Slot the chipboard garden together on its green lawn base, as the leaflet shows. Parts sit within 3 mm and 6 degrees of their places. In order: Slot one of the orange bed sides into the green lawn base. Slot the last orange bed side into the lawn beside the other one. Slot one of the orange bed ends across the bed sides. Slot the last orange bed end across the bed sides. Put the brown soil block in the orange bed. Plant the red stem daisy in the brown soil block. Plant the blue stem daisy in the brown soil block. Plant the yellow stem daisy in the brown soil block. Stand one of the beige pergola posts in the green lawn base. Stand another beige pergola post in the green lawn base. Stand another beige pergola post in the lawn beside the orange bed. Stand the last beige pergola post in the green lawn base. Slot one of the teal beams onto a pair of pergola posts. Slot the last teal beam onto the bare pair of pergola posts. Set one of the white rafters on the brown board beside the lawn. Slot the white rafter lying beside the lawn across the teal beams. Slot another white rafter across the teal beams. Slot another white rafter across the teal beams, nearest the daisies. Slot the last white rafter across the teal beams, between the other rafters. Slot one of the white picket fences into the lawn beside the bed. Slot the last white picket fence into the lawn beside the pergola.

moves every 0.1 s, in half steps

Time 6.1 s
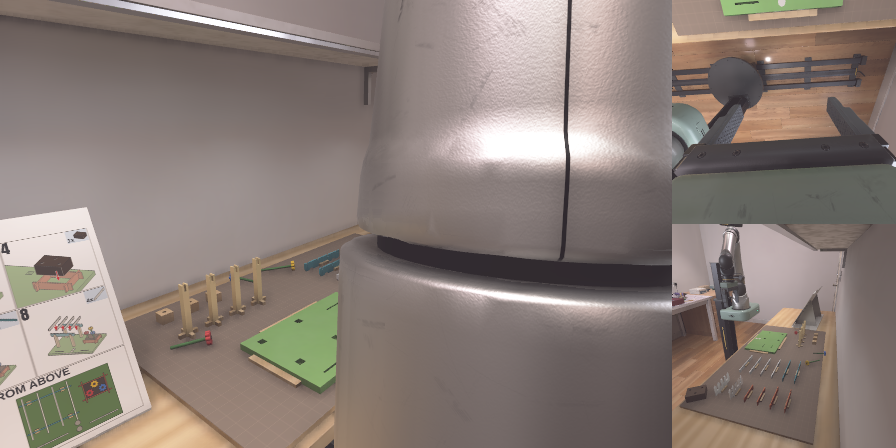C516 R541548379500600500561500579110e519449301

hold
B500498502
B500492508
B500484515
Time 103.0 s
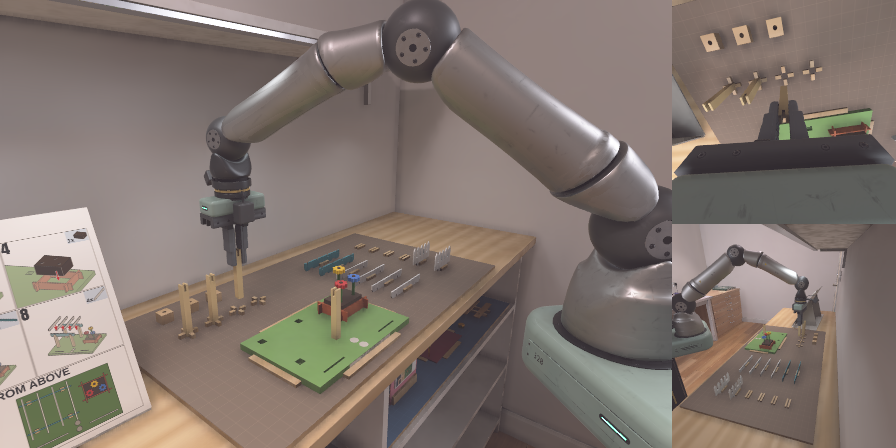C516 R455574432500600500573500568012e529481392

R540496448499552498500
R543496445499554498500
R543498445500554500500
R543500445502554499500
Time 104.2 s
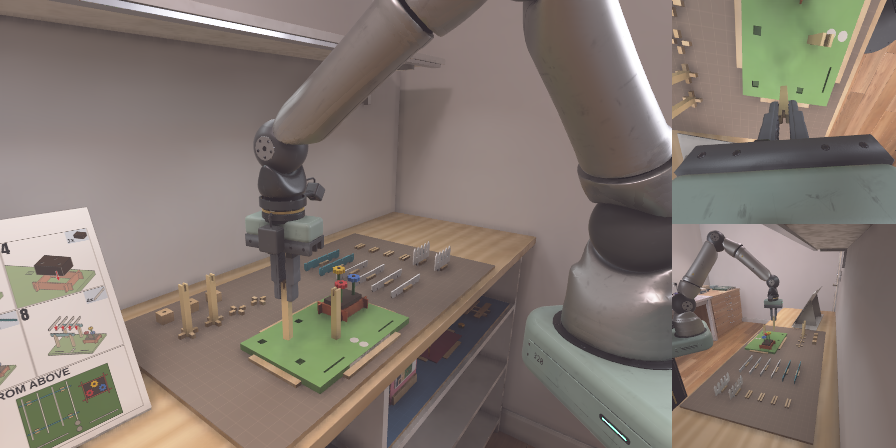C516 R483575396500600500588500453012e549464362

R528516465500538500500
R518520478499522498500
R508520491499508498500
R502516499500502500500
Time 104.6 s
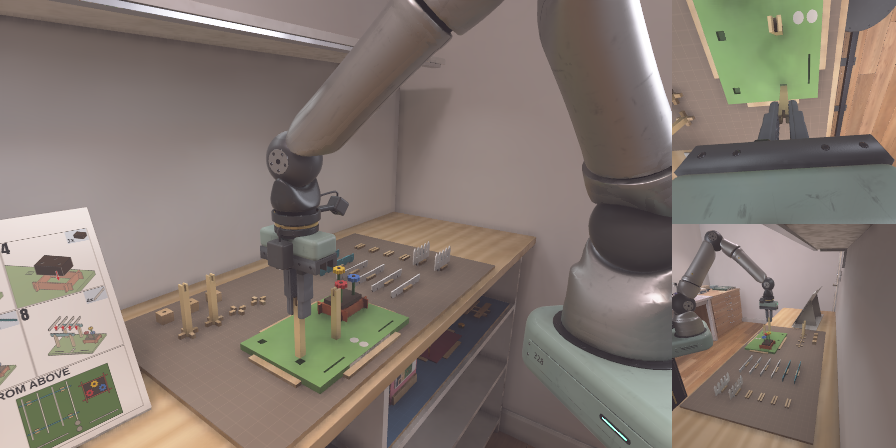C516 R487579391500600500578499438012e550464359

hold
R500500500
hold
hold
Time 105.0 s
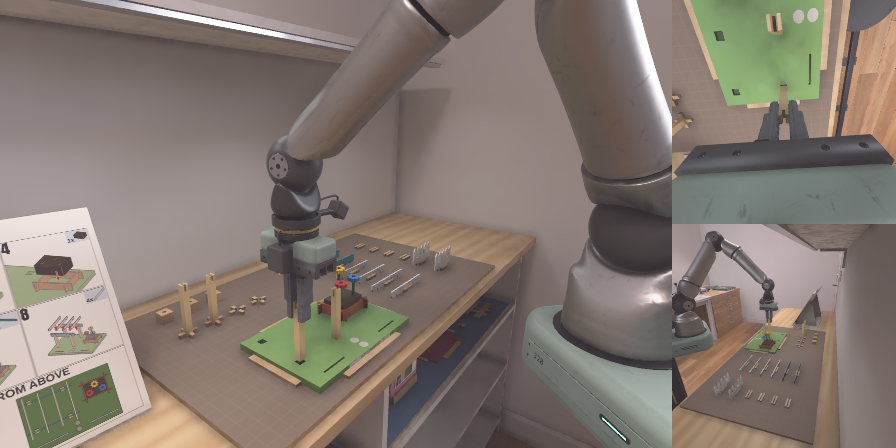C516 R487580391500600500578500437012e550465359

R500508500
R500516500
R500520500
R500518500
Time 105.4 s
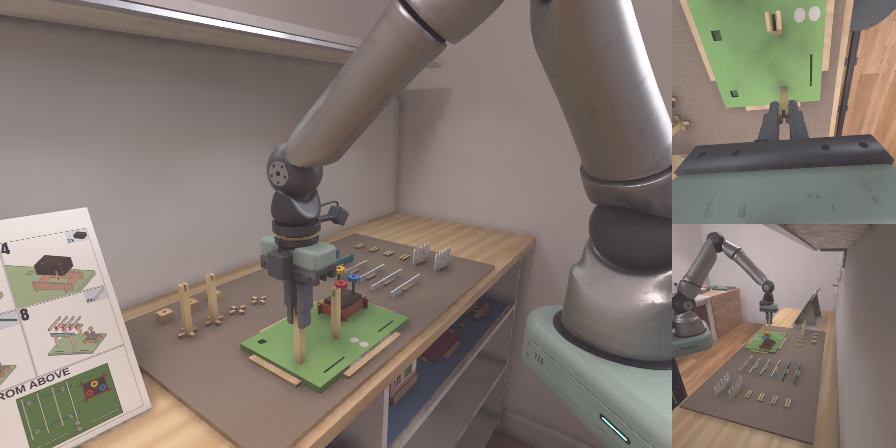C516 R487582391500600500578500437012e549466358

R500514500
hold
hold
R500500500
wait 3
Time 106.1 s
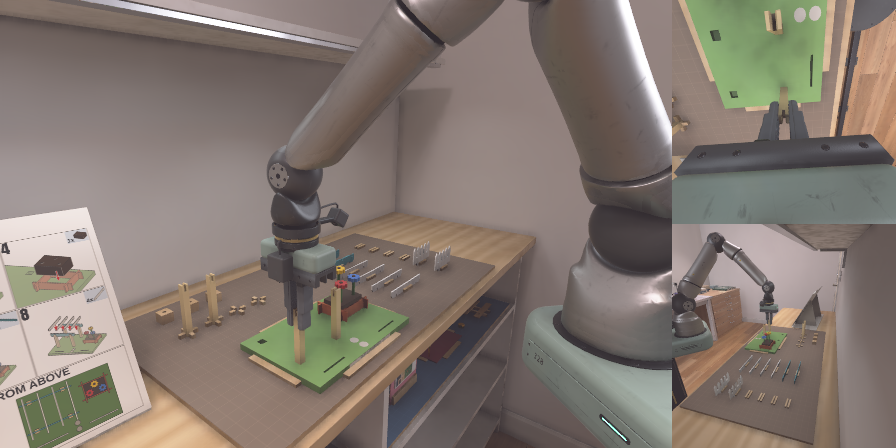C516 R487583391500600500578500438012e548466359

R500500500500500500515
hold
hold
hold
R500498500
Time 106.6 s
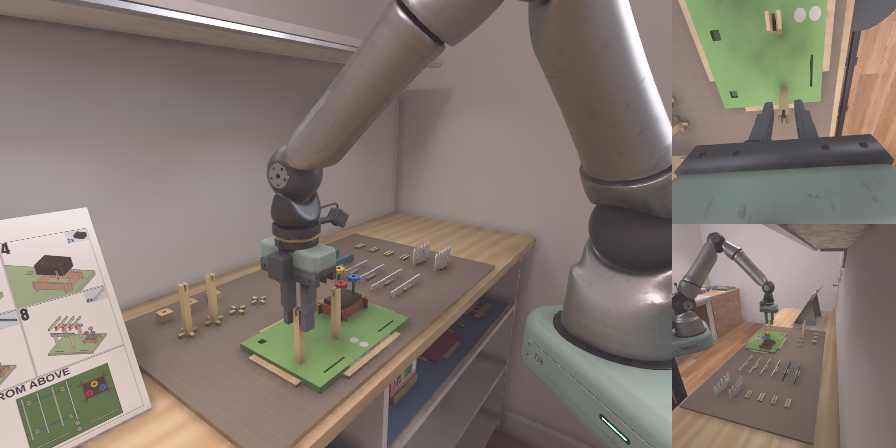C516 R487583391500600500578500438027e548466359

R500488500
R500474500
R500458500
R494450505
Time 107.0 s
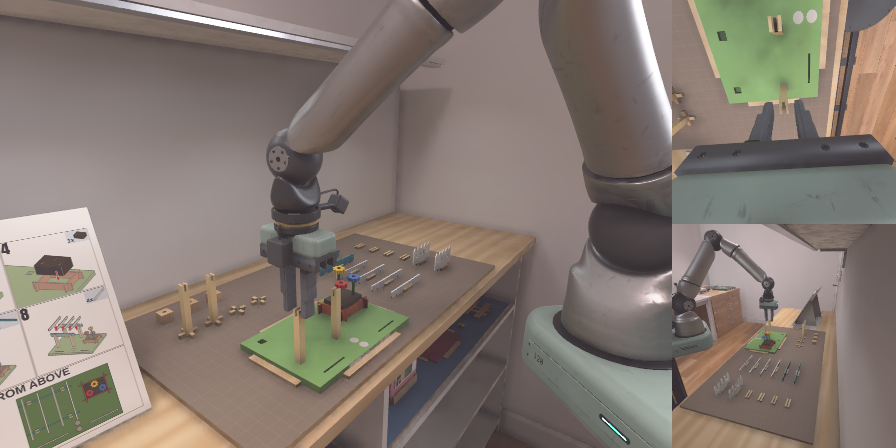C516 R487576391500600500578500438027e551464359

R473464521
R448486541
R426496558
R412496567
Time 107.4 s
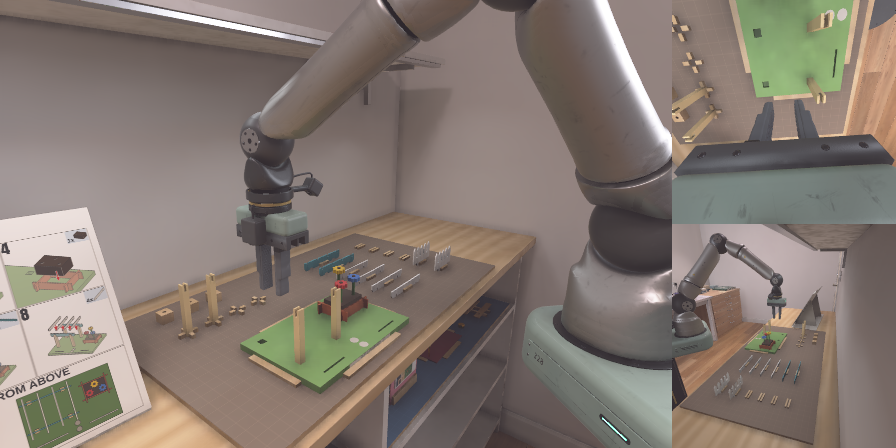C516 R474572401500600500578500438027e545467362

R408498570
R409500572
R410500571
R414502568
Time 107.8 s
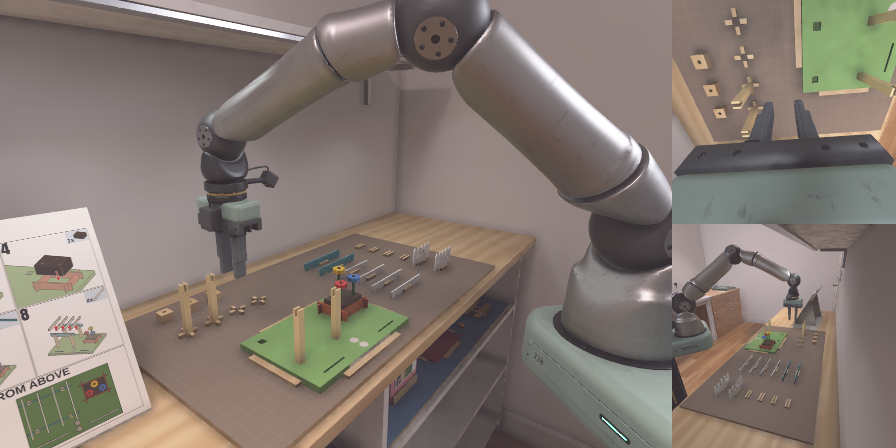C516 R454572416501600500578499438027e529481372

R425504559
R442504546
R464506528
R481510515
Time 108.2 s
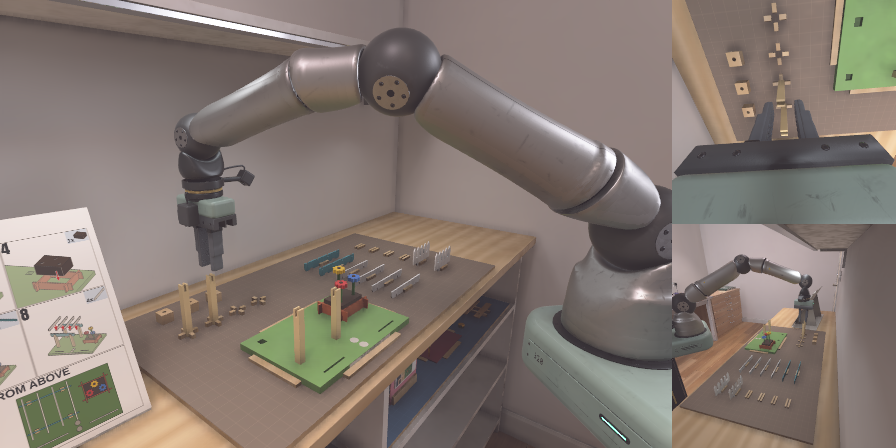C516 R443573425501600500578499438027e520493382

hold
R498502501
hold
hold
R499524498
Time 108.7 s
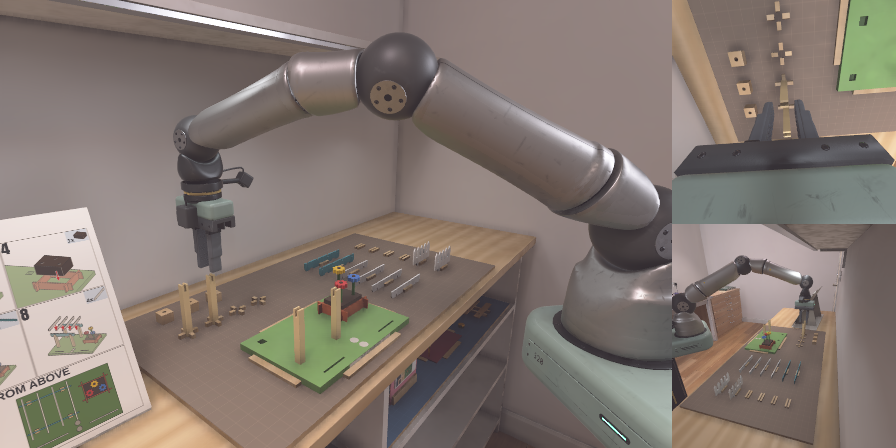C516 R443574425500600500578500438027e519494382

R499546498
R500548500
R501536502
R500520500
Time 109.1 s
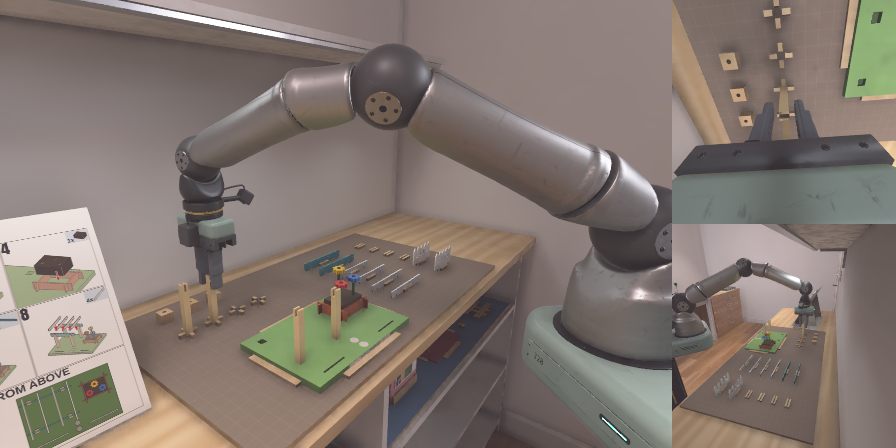C516 R443583425500600500578500438027e517497382

R500508500500502500474
hold
R500500500
hold
R500498500
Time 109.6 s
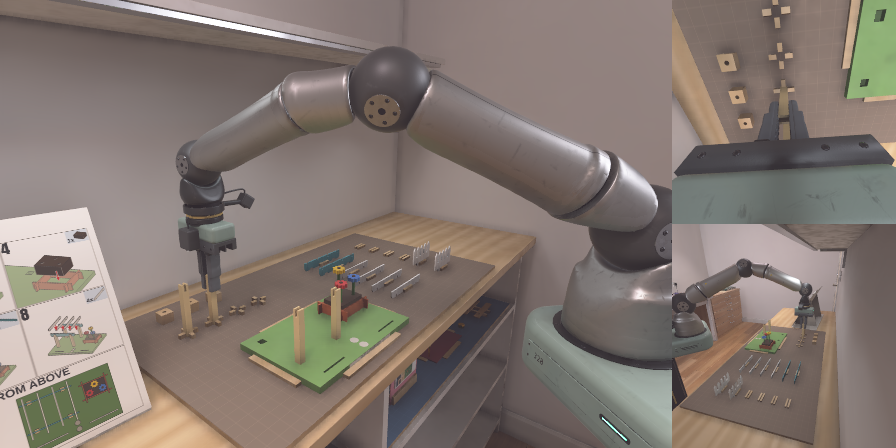C516 R443584425500600500578500437012e517498382

R500484500
R500470500500498500500
R502460499500496500500
R507458499500494500500
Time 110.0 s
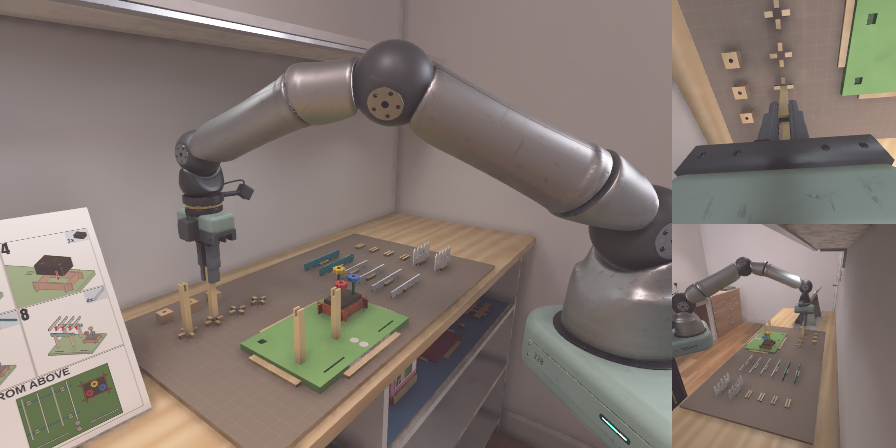C516 R443578425500600500579500438012e519495382

R520472500500478500500
R534488498500462500500
R543496497500452500500
R548498496500448500500
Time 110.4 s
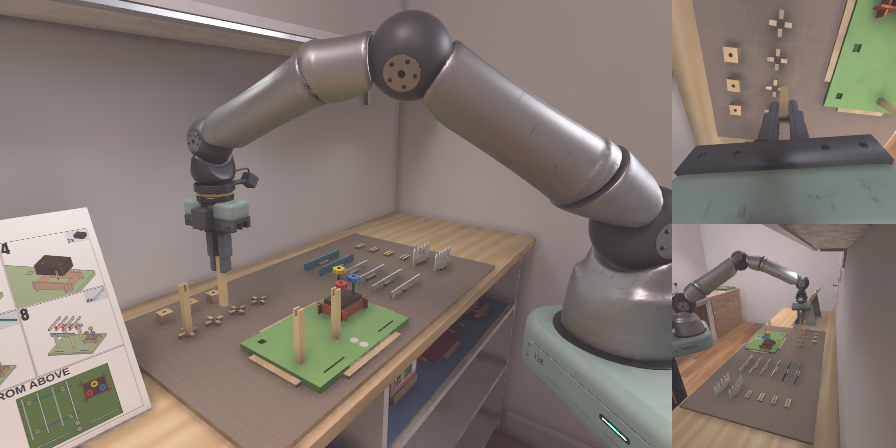C516 R449574425500600500592500460012e524487381

R550498496502446499500
R549498494500446497500e529462495
R548498496499446498500e530464499
R549500497500446500500
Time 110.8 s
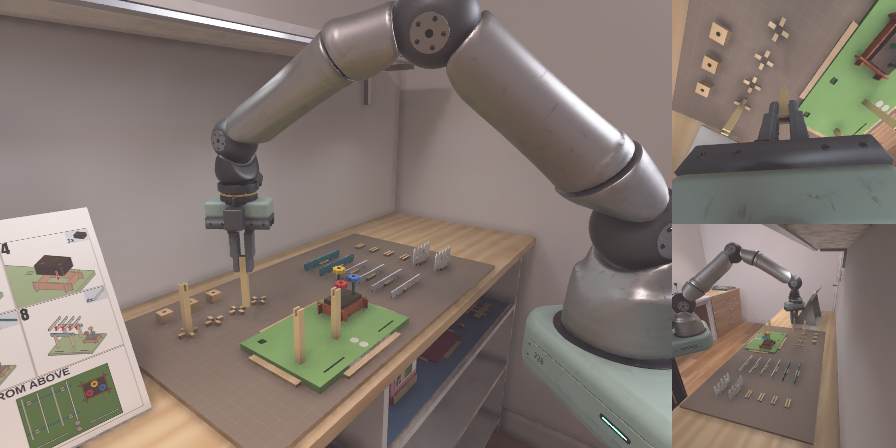C516 R460574424500600500600500500012e531478381

R550500496500446500500
R548500496499446498500
R549502497499446498500
R549502497500446500500
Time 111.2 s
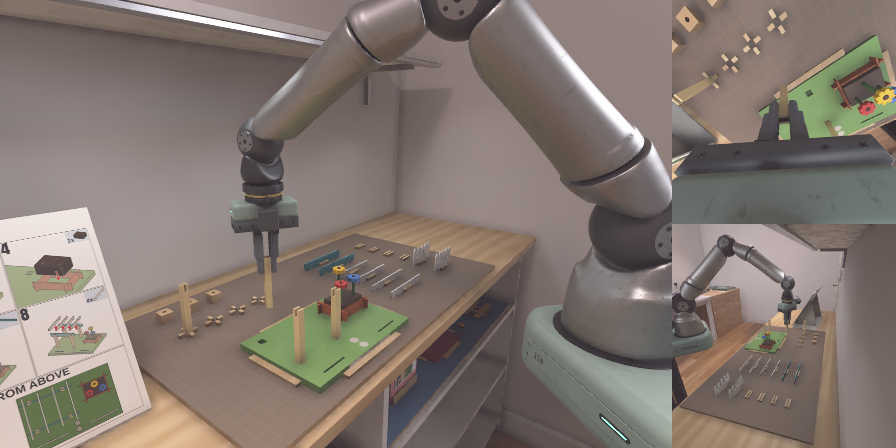C516 R471574423500600500591500541012e538470383

R548504496500446500500
R546506497500448500500
R540510496500456500500
R532516498502466499500
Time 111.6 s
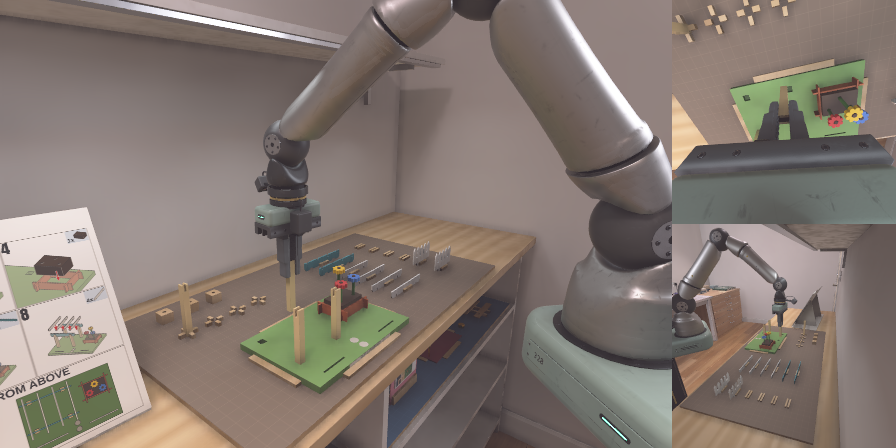C516 R481576422500600500569500572012e545464386

R517520499502480499500
R504520499
R502514499
hold
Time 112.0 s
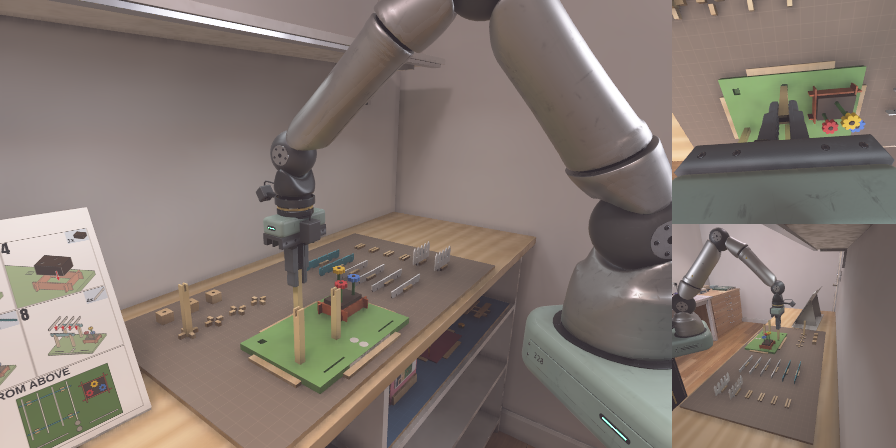C516 R483580422500600501563499578012e545465386

hold
hold
R498500501
R498502501
R498510501
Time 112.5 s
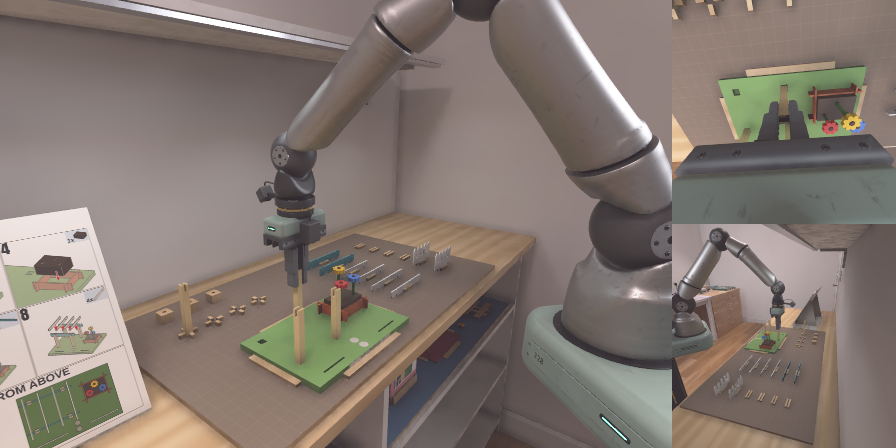C516 R483580422500600501563499578012e545465386

R500518500
R501518502
R502518499
R502520499499500498500
